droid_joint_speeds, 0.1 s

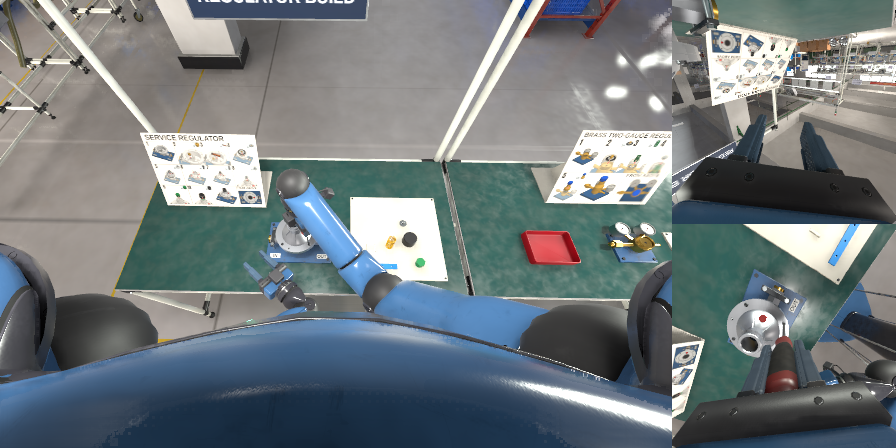R joints -42 22 89 0 -111 -86, 436 105 233, 1 0 -100, -78 -62 0, 30. L joints -46 -20 83 -89 -96 105, 346 257 176, 65 76 3, -75 63 22, 49. Torso joints 845. Base. Camera 92 1 943, 45 1 -89, 2 -100 0

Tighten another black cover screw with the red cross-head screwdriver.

[0.02, 0.00, 0.00, 0.01, 0.02, 1.89, 0.99, 0.00, 0.00, 0.00, 0.00, 0.00, 0.00, 0.48, 0.000, 0.000, 0.000, 0.00]
